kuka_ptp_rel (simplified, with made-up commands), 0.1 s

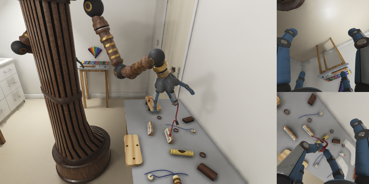R joints 72 24 33 103 13 -110 33, 98 -886 348, 35 -31 -88, -67 -75 0, 10, tips 0 -14 178, 115 0 177, 0 15 178, -115 0 177. L joints -8 -51 21 140 3 -76 -32, 238 424 190, 23 26 -94, -87 48 -8, 195, tips 0 110 179, 110 0 179, 0 -110 179, -110 0 179. Torso joints 605. Base. Camera -603 -1150 757, 72 53 -45, 62 -78 6

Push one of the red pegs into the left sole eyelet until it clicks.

R: PTP_REL {A1 -0.57, A2 -0.38, A3 -0.15, A4 0.60, A5 0.14, A6 -0.20, A7 0.35}
R: GRIP(0.0)
L: PTP_REL {A1 0.00, A2 -0.03, A3 0.06, A4 -0.02, A5 0.09, A6 0.06, A7 -0.03}
SET_base({forward -1.8, left -2.2, turn_left -0.36})
